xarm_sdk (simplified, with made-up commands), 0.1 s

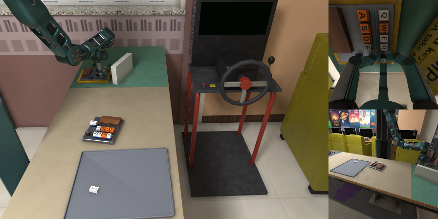R 436 252 841, 0 0 -100, 41 -91 0, 16, tips 0 -17 152, 14 8 152, -13 8 153. Base. Camera -61 -949 1495, 50 64 -58, 79 -62 1
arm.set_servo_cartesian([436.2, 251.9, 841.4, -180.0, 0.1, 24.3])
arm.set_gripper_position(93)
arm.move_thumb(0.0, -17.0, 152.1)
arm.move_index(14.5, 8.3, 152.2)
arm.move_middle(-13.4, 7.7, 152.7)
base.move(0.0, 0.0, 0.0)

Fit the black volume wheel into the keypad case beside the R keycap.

arm.set_servo_cartesian([436.2, 251.9, 837.9, -180.0, 0.1, 24.3])
arm.set_gripper_position(7)
arm.move_thumb(0.0, -13.4, 150.7)
arm.move_index(9.4, 4.3, 150.2)
arm.move_middle(-9.0, 4.5, 150.4)
base.move(-0.1, 0.1, 0.0)
